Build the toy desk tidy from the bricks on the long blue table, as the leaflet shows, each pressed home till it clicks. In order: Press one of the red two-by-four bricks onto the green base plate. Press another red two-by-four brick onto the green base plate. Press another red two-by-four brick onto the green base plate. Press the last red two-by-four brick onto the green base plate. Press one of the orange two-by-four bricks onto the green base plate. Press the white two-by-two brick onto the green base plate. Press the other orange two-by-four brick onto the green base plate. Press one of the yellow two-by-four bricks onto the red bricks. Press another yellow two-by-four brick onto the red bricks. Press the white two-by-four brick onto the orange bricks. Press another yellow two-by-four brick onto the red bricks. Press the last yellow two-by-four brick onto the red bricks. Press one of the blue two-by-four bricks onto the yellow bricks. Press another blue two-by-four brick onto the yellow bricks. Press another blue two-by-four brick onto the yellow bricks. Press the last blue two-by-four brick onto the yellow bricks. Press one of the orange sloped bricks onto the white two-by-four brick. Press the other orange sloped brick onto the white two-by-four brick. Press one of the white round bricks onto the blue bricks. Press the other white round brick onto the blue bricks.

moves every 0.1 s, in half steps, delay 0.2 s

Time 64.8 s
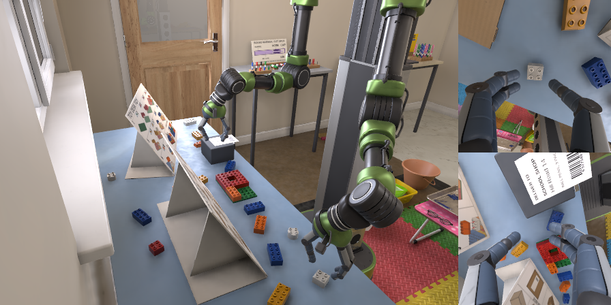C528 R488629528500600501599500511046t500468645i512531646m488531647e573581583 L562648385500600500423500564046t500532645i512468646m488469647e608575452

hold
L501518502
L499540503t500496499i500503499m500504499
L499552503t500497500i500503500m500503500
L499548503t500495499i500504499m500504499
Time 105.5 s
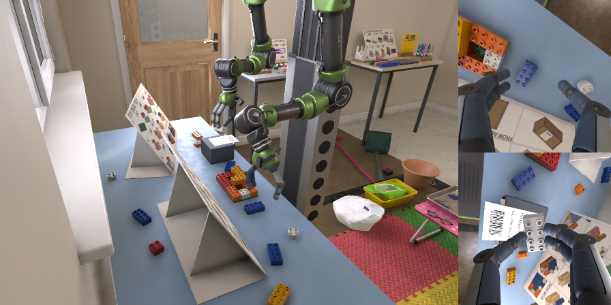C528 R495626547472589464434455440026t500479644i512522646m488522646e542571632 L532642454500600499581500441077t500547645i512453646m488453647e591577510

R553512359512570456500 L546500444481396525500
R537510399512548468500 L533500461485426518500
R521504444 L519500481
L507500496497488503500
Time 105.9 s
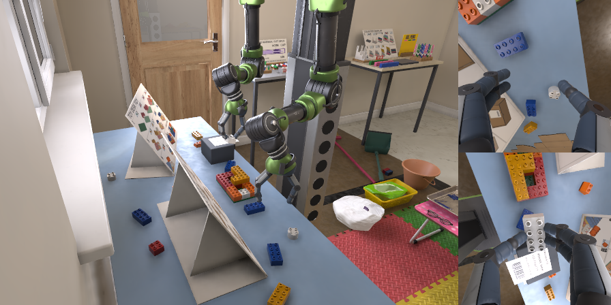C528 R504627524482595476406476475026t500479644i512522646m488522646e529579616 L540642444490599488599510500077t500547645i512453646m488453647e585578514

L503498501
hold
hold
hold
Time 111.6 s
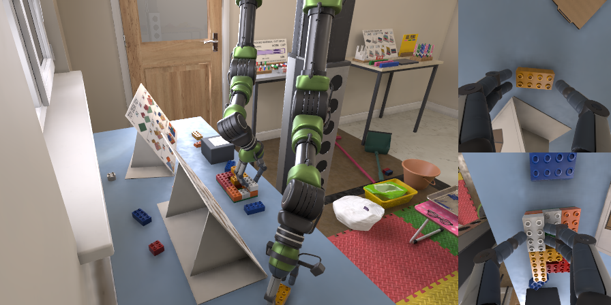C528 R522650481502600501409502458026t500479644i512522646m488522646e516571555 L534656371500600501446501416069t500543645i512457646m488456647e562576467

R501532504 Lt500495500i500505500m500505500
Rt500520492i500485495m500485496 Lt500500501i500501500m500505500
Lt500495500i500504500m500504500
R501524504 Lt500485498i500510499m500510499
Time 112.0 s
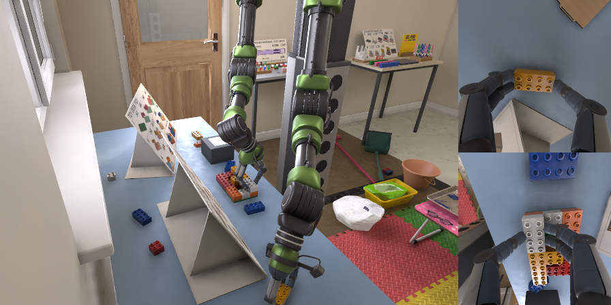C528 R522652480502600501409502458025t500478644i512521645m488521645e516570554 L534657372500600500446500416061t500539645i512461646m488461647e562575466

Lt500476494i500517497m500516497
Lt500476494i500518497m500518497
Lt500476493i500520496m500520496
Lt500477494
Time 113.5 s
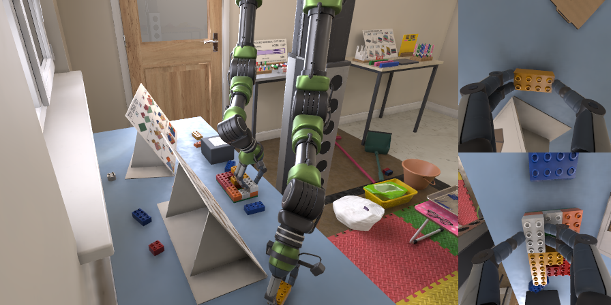C528 R522651480501600501409502458028t500477644i512522645m488522645e516571555 L534654371500600501445501417058t500536645i512461646m488461647e562576468

R493430515500520500500t500495500i500504500m500505500 L503422626500568500500
R483422529500538500500t500494501i500505501m500506501 L495436639500570500500
R462422557500556500500t500494502i500506502 L480456646502572499500
R446428582500568500500m500504501 L468472648502572499500
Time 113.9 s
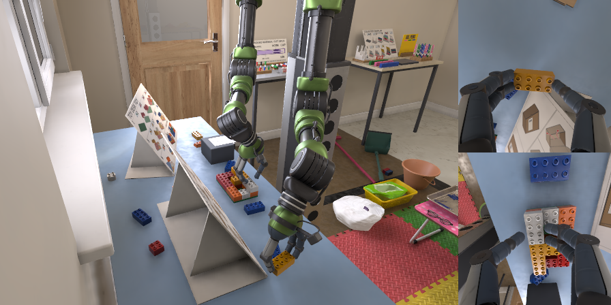C528 R522644481502600501408502460032t500475643i512524645m488524645e516572558 L535639385500600499421500439058t500536645i512461646m488461647e566579481

R430444604503576501500t500498501i500503501 L453486647502572499500
R423460615503580501500 L442494645502572499500
R421478620503580501500t500499500 L432498642502572499500
R419490621501580502500 L426500635502572499500
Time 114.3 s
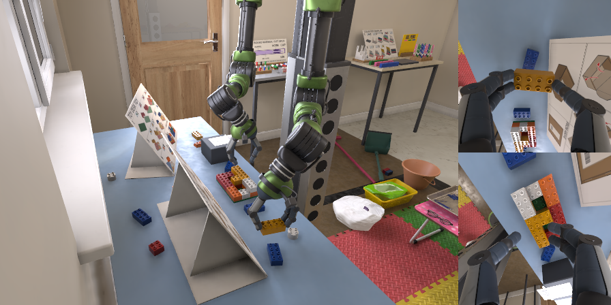C528 R514632492502600500400502495044t500469645i512530647m488530646e516578575 L530633409501600499403500476058t500536645i512461646m488461647e569581498

R419498621501580502500 L419500633503572501500
R419500621501580502500 L414500631503572501500
R419500621501580502500 L411500630502572499500
R419500621501580502500 L411502628502572499500
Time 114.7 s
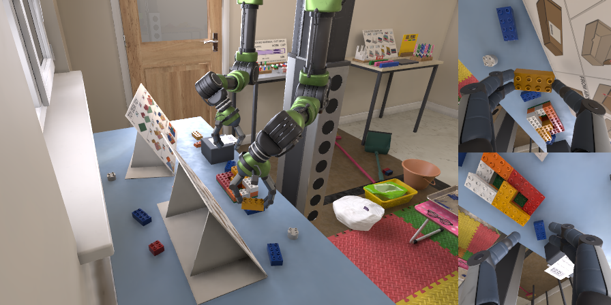C528 R500629512502600500409501541045t500468645i512531647m488530646e521581596 L518633432501600498401501517058t500536645i512461646m488461647e574580507

R419500621501580504500 L411502628502572499500
R419500621501580504500 L411502628503572501500
R419500621503580503500 L413504629503572501500
R419502616503578503500 L421510628502570499500
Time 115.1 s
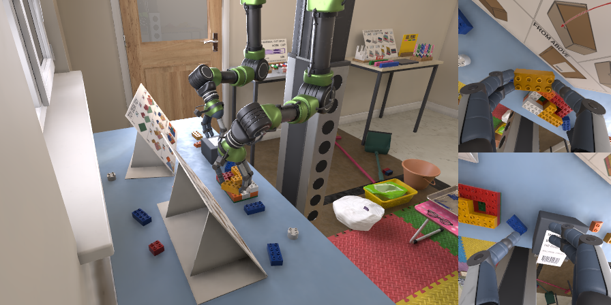C528 R486629532502600499437502577046t500468645i512531647m488530646e533579609 L503633453502600498417503556058t500536645i512461646m488461647e577580506

R429502602503568503500 L436520615502562499500
R444502583501554502500 L451524593502550499500
R465500552501534502500 L471520558503530501500
L487510530503514501500
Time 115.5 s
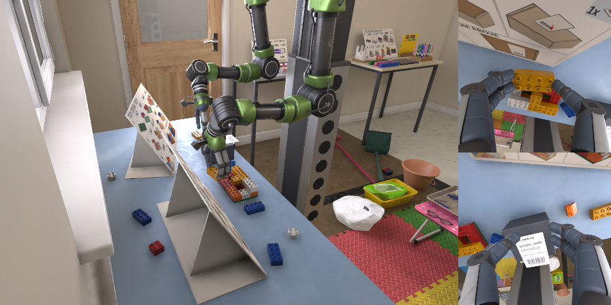C528 R473629551501600499477501597046t500468645i512531647m488530646e544577609 L490634474502600497445503584058t500536645i512461646m488461647e575581500

L499504509503504501500
R501500502
hold
hold
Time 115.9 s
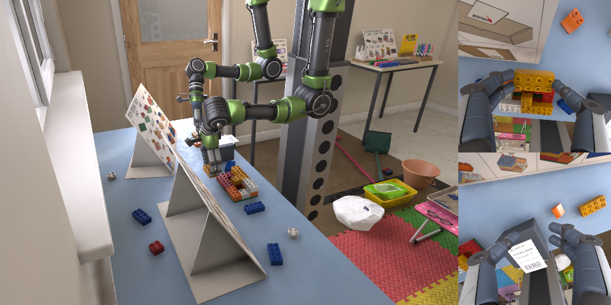C528 R468629557501600499491501600046t500468645i512531647m488530646e547577607 L486637481501600498457502590058t500536645i512461646m488461647e573581499

B496500500
B484500500
B467499500
B454499500
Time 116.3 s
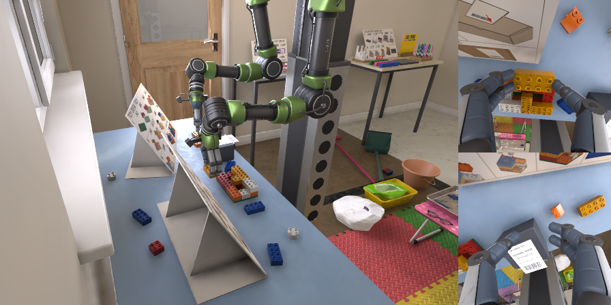C528 R468629558500600500491500600046t500468645i512531647m488530646e547577607 L486637481501600498457502590058t500536645i512461646m488461647e573581499

B449499500
B453500501
B465500501
B484500500
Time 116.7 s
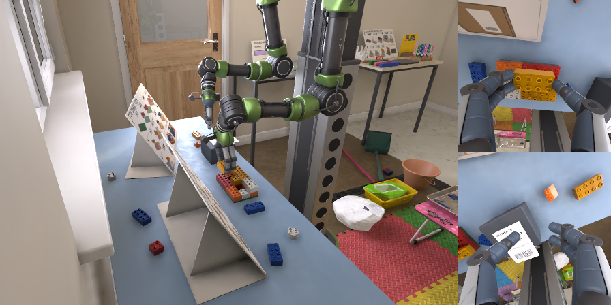C528 R483629565500600500491500600046t500468645i512531647m488530646e562577615 L501636489501600498457502590058t500536645i512461646m488461647e589581507

hold
L485506494
hold
hold
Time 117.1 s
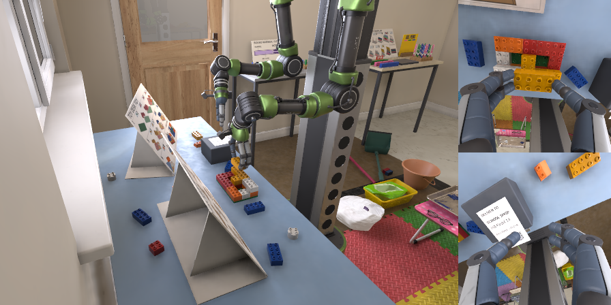C528 R492629569500600499491501600046t500468645i512531647m488530646e569577618 L510636493501600498457502590058t500536645i512461646m488461647e596581510

hold
hold
hold
hold
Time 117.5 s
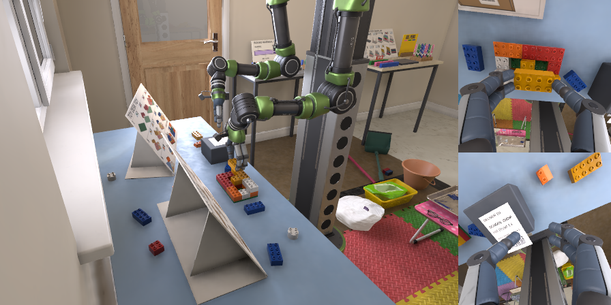C528 R491629569500600500491500600046t500468645i512531647m488530646e570577618 L509637492501600498457502590058t500536645i512461646m488461647e596581510

hold
hold
hold
hold
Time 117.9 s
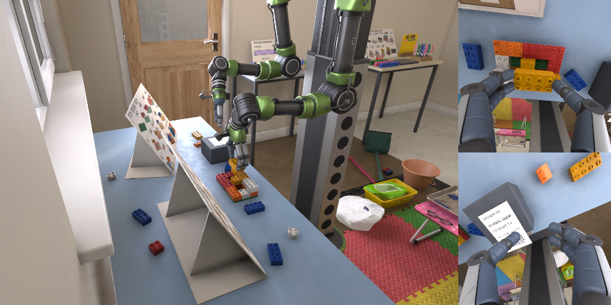C528 R491629569500600500491500600046t500468645i512531647m488530646e569577618 L509637492501600498457502590058t500536645i512461646m488461647e596581510

L464522483
L431542466
L430540467
L459522480
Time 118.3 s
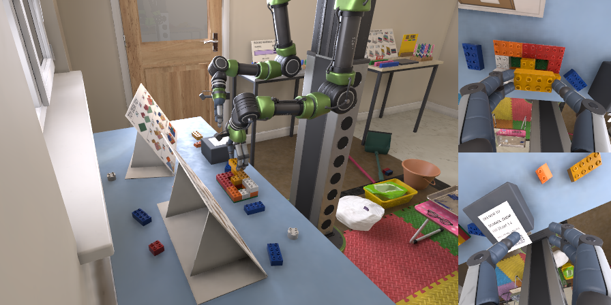C528 R491629569500600500491500600046t500468645i512531647m488530646e569577618 L508637492501600498457502590058t500536645i512461646m488461647e595581510

hold
hold
hold
hold
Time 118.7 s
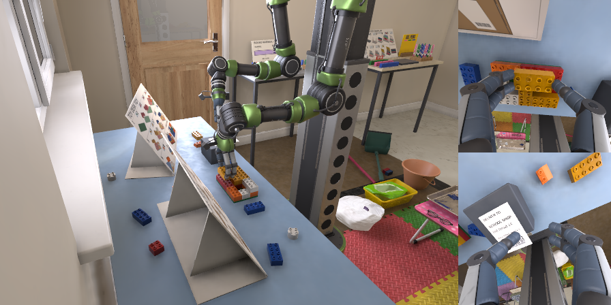C528 R490629569500600500491500600046t500468645i512531647m488530646e569577618 L499643487502600499457502590058t500536645i512461646m488461647e585581506

hold
L503516503
L506530504499502503500
L508536506
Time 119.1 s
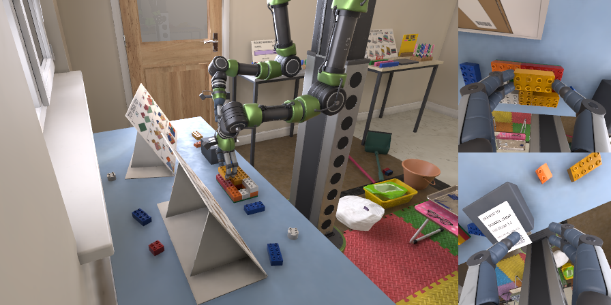C528 R491629569500600500491500600046t500468645i512531647m488530646e569577618 L499643488501600498457502590058t500536645i512461646m488461647e586581506

L508530504
L505518502500500500500
hold
hold
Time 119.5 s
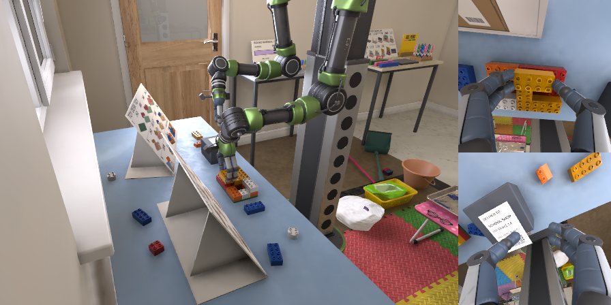C528 R491629569500600500491500600046t500468645i512531647m488530646e569577618 L500648488500600498458502591058t500536645i512461646m488461647e586581506

hold
hold
L503500501
L505502502
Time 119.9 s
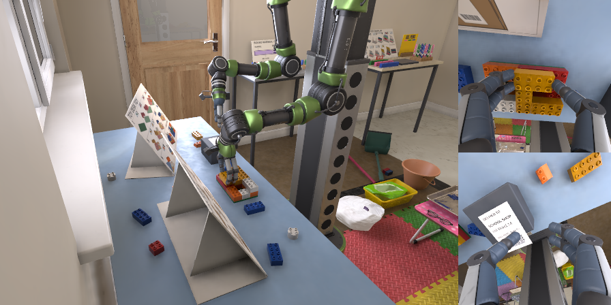C528 R491629569500600500491500600046t500468645i512531647m488530646e569577618 L500649488501600498458502591058t500536645i512461646m488461647e586581506

L503506503501500502500
L503510501
L500514500
L500520500
L502526499
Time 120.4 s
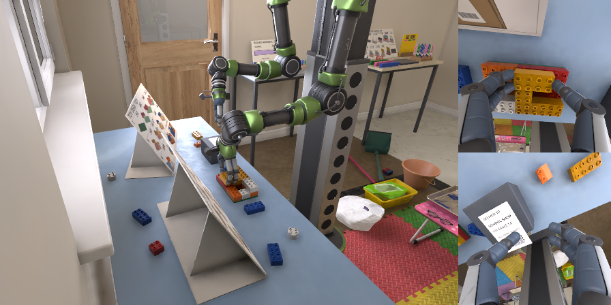C528 R491629569500600500491500600046t500468645i512531647m488530646e569577618 L500650489500600498458502591058t500536645i512461646m488461647e587581506

L502532499
L502530499
L502526499
hold
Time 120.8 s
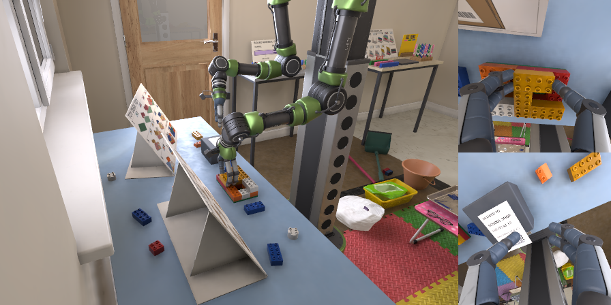C528 R491629569500600500491500600046t500468645i512531647m488530646e569577618 L500651489499600498458501591057t500536644i512461646m488461646e586581506

hold
R466510495500520500500 L502508499t500489498i500510499m500510499
R435520495500542500500 L502496499t500500501i500501500m500501500
R399534503500566500500 L502492499t500501500i500499500m500499500
R388544519500580500500 L502488499t500502500i500497500m500497500
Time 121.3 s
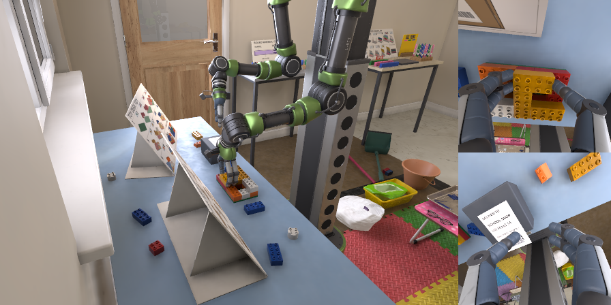C528 R491630569500600500493500600046t500468645i512531647m488530646e569577618 L500652489499600498458502591058t500536644i512461646m488461646e586581506

R393552545500586500500 L502472499t500503500i500496500m500496500
R407556574501588502500 L504454499500496500500t500499500i500499500m500499500
R435554600501590502500 L514448487500476500500t500508500i500494500m500494500
R459552615503588501500 L526458470500454500500t500508501i500496501m500496501
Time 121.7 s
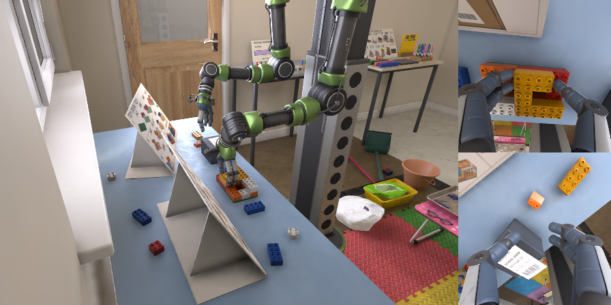C528 R473637571501600500534500594046t500468645i512531647m488530646e561579613 L500650488500600498458501591064t500539644i512458646m488458646e587581506

R482542610503578501500 L540474450500428500500t500508501
R497532590503562501500 L550486436501412502500t500504501
R505518558503538503500 L556494428501404502500
L559498425501402502500t500501500
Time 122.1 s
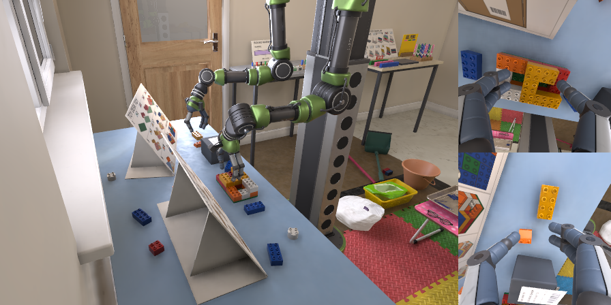C528 R463645588501600499575500566046t500468645i512531647m488530646e561579610 L503643484500600499439501580076t500546645i512453646m488453647e592581508

L558502423500400500500
L558508423498400501500
R503502501500500500500 L557516426498400501500
L554524429498402501500
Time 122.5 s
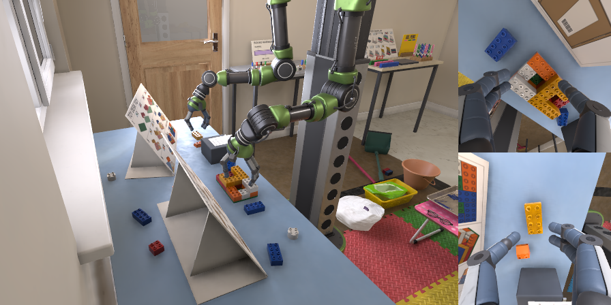C528 R464648595500600500585500552046t500468645i512531647m488530646e564579609 L513642472500600500406500534078t500548645i512453647m488453647e600580514

L547526440498414501500
L536526452498432501500
L524518471498458501500
hold
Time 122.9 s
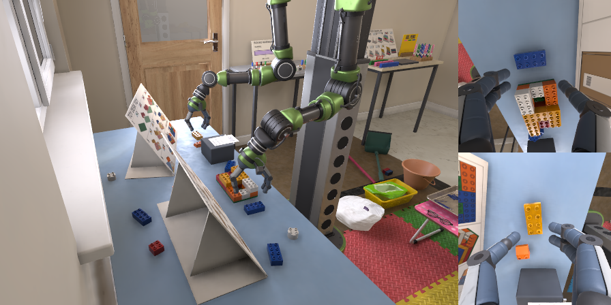C528 R464648595500600500585500552046t500468645i512531647m488530646e564579609 L522645460500600501402500478078t500548645i512453647m488453647e604579519

hold
hold
hold
hold
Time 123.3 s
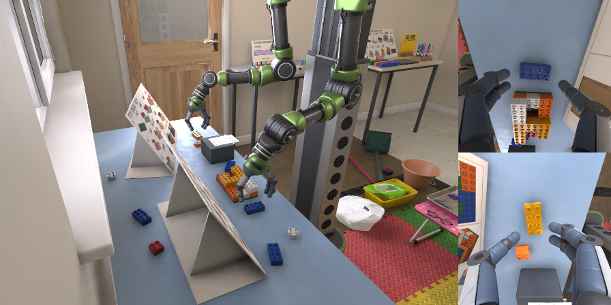C528 R464648595500600500585500552046t500468645i512531647m488530646e564579609 L525648456499600500408499461078t500548645i512453647m488453647e605579520

hold
hold
L503500501
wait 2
R500520500t500502500i500498500m500499500
R498542501t500506499i500495499m500495499
R498554501t500502500i500498500m500499500
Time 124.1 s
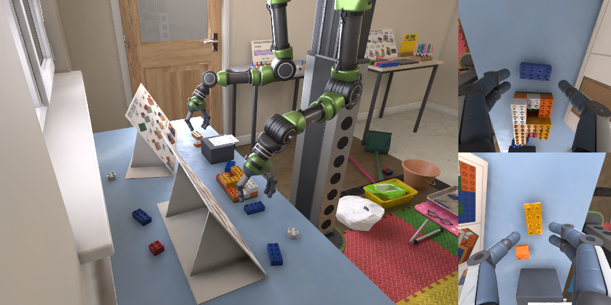C528 R464648595500600500585500552046t500468645i512531647m488530646e564579609 L525648456500600500408500461078t500548645i512453647m488453647e605579520

R499548503t500509498i500492499m500493499
R501530502t500500501i500500501m500501500
Rt500506499i500496499m500496499
Rt500497501i500503500m500502501
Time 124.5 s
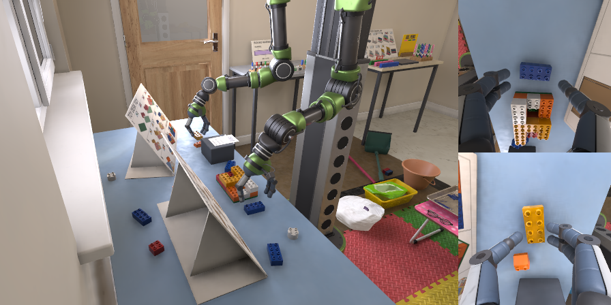C528 R463656595500600500585500552035t500474644i512526646m488526646e562579609 L525648456500600500408500461078t500548645i512453647m488453647e605579520

R502500499t500503501i500496500m500497501
Rt500503501m500497501
Rm500496500
Rt500506500i500495500m500495500
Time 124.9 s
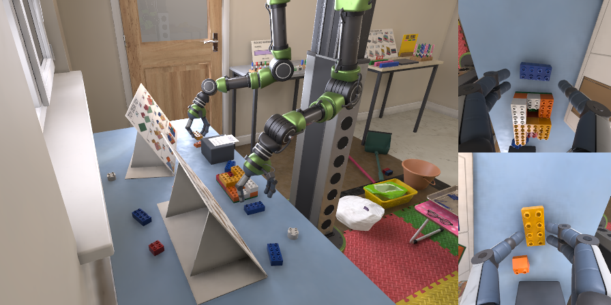C528 R463657595500600500585500552033t500475646i512525646m488526647e562579609 L525648456500600500408500461078t500548645i512453647m488453647e605579520

Rt500500499i500501500m500495500
Rt500505498i500496499m500497499
Rt500514495i500489497m500491497
Rt500522491i500483494m500485494
Rt500522491i500482494m500483494
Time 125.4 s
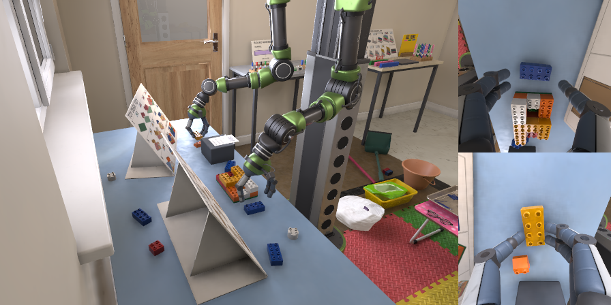C528 R463657595500600500585500552029t500477646i512523647m488522647e562579609 L525648456500600500408500461078t500548645i512453647m488453647e605579520

Rt500522491
hold
Rm500483494
Rt500521492
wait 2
R503486501
R502470499500498500500
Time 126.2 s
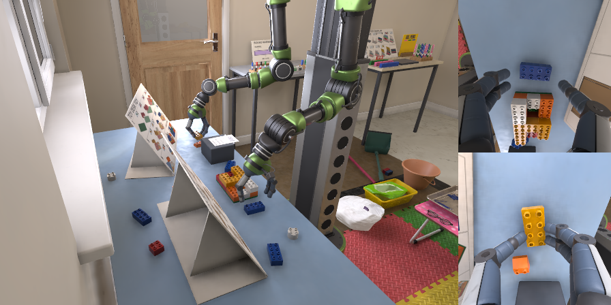C528 R463657595500600500585500552026t500480645i512522647m488522646e562579609 L525648456500600500408500461078t500548645i512453647m488453647e605579520

R504444492500488500500
R508424480500476500500
R519406456500462500500
R529400431500454500500
